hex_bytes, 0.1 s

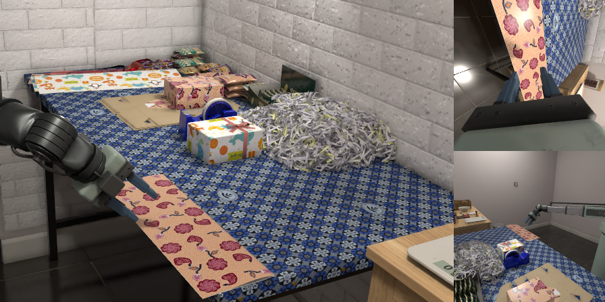R -131 527 1023, 62 70 36, 61 -72 34, 44. Camera 597, 2 37 93, 100 -6 0

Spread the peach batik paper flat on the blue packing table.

80875D7B26BD8077FB87C
